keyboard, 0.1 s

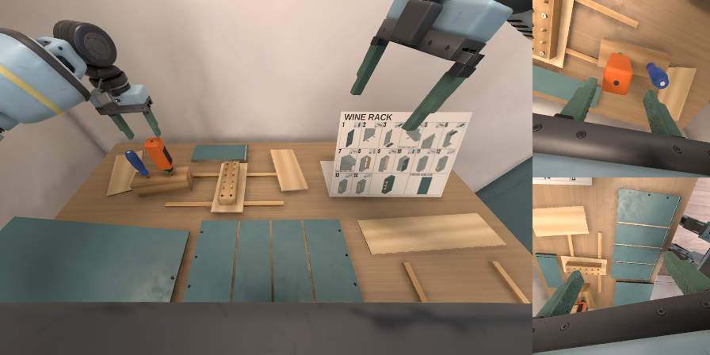R 189 143 279, -17 98 -6, 35 0 -94, 108. L -352 307 425, 0 100 0, -99 0 -15, 64. Base. Head 0 50. Camera 566, 0 77 64, 100 0 0

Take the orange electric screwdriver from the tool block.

L> d2 f13 w1 e1
